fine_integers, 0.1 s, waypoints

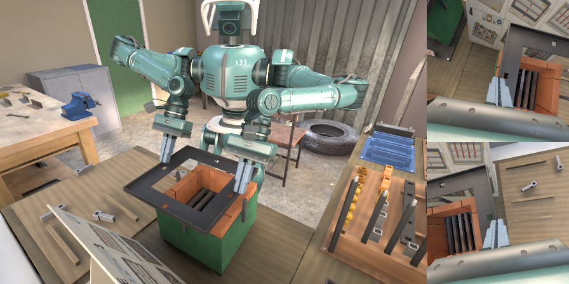R 544 -60 221, 46 -11 -88, -24 -97 0, 3. L 606 180 221, 45 -11 -89, -24 -97 0, 3. Base. Camera 1025 263 574, -83 -30 -48, -33 94 -2
54376,-5958,22091,29715,-3704,7462,272,60569,17957,22076,29726,-3691,7285,272,0,0,0

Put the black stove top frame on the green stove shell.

52772,-2930,21386,29737,-3627,7586,0,58932,20999,21356,29764,-3635,7245,0,-2,-13,-2
